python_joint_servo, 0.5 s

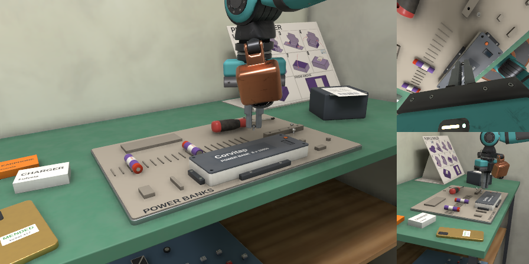R joints -6 -18 119 0 78 -132, 471 45 929, 0 -1 -100, -66 -75 0, 7. Camera 25 431 1106, 82 -47 -32, -51 -86 -5
arm.servo_j([-0.113, -0.306, 2.081, -0.009, 1.361, -2.305])
arm.gripper.move(0.007)

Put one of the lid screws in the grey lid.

arm.servo_j([-0.445, -0.331, 2.110, -0.001, 1.362, -2.888])
arm.gripper.move(0.000)
